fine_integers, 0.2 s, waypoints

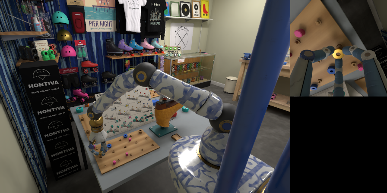R 493 360 804, -1 0 -100, 92 39 -1, 21, tips 0 -19 147, 15 9 146, -17 10 146. Base. Camera -185 500 1424, 77 -49 -40, -53 -85 0
49334,35992,80358,-17270,-26143,8,2112,0,-1858,14663,1491,935,14595,-1664,1016,14613,0,0,0

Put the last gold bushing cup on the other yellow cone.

49793,33280,84771,-16028,-26928,9,617,0,-1120,14353,775,454,14215,-873,545,14239,-9,-5,-5
